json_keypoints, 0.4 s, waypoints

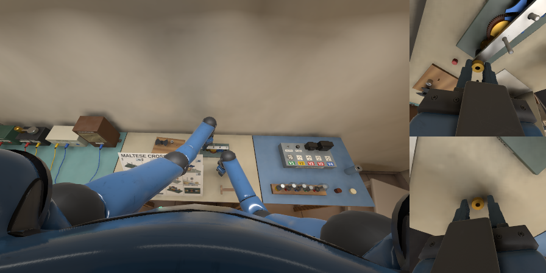R 401 -84 19, 0 0 -100, 75 -66 0, 39. L 542 56 74, -10 15 -98, -83 -55 0, 25. Base. Camera 97 6 941, 51 5 -86, 9 -100 0
{"right": {"points": [400.5, -83.8, 139.2, 378.3, -64.1, 19.2, 422.8, -103.5, 19.2]}, "left": {"points": [554.0, 37.9, 192.0, 523.7, 43.2, 73.8, 561.0, 68.0, 73.9]}, "base": [0.0, 0.0, 0.000]}

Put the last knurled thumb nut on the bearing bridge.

{"right": {"points": [400.2, -83.9, 134.0, 392.7, -77.1, 14.0, 408.1, -90.6, 14.0]}, "left": {"points": [553.8, 38.2, 190.9, 533.8, 50.3, 72.8, 550.5, 61.4, 72.8]}, "base": [-0.1, -0.3, 0.000]}
